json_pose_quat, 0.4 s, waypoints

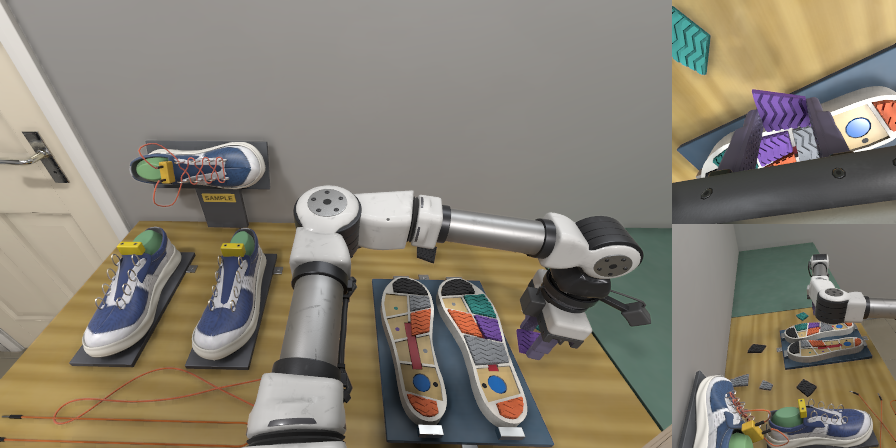R 376 -472 874, 0 -1 -100, -77 63 -1, 44. Base. Camera 249 -35 1367, 72 -32 -62, -40 -91 0
{"arm": {"position": [0.376, -0.472, 0.874], "rotation": [0.001, -0.429, 0.904, -0.004], "gripper": 0.044}, "base": [0.000, 0.000, 0.000]}

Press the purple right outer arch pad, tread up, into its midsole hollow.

{"arm": {"position": [0.462, -0.352, 0.884], "rotation": [0.000, -0.564, 0.826, -0.003], "gripper": 0.035}}
